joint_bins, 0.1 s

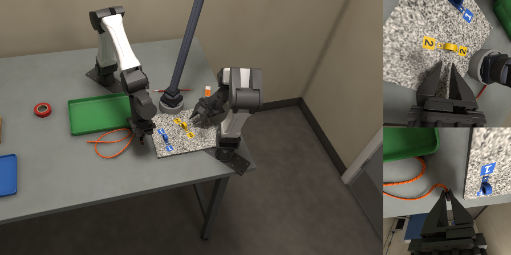R joints 65 11 111 38 93 9, 212 19 890, 19 29 -94, -82 57 1, 12. L joints 142 -14 147 50 120 -49, 23 125 887, 34 -37 -86, -26 -92 29, 22. Camera 819 570 1976, -55 -31 -78, -58 81 9

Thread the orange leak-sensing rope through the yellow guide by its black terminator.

130 130 122 129 120 106 2 128 128 128 128 128 128 75
